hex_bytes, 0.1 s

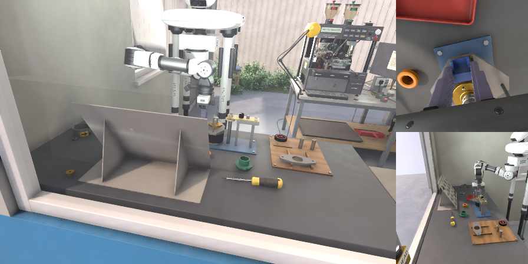R 43 411 992, 0 100 -1, 21 1 98, 25. Base. Camera 517, 2 43 90, 100 -4 0

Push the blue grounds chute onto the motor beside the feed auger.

800806800800800800EA7800800800
